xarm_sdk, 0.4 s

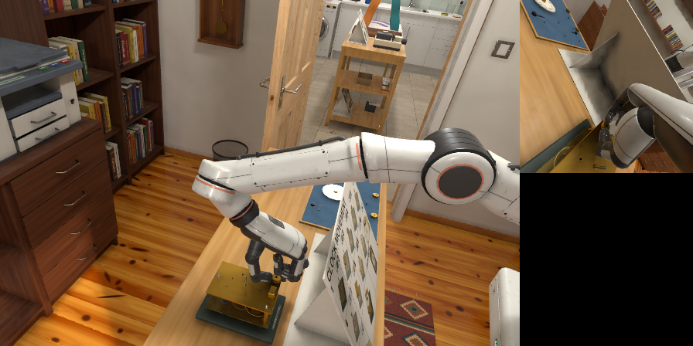R 612 150 890, -18 19 -96, -81 -58 4, 6, tips 24 45 154, 25 83 157, 9 63 96, -14 59 85, -30 57 77. Base. Camera 445 685 1537, 35 -77 -54, -87 -47 10
arm.set_servo_cartesian([611.7, 150.5, 889.6, 177.6, 15.1, -54.8])
arm.set_gripper_position(40)
arm.move_thumb(24.4, 45.3, 154.4)
arm.move_index(25.4, 83.3, 156.8)
arm.move_middle(9.1, 62.6, 95.9)
arm.move_ring(-14.4, 59.1, 84.8)
arm.move_little(-30.4, 57.0, 77.1)
base.move(0.0, 0.0, 0.0)

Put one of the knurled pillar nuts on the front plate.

arm.set_servo_cartesian([612.0, 150.3, 889.0, 177.7, 15.0, -54.8])
arm.set_gripper_position(51)
arm.move_thumb(24.0, 43.4, 154.5)
arm.move_index(24.7, 84.4, 156.9)
arm.move_middle(9.1, 62.6, 94.9)
arm.move_ring(-14.4, 59.1, 83.8)
arm.move_little(-31.1, 57.8, 75.7)
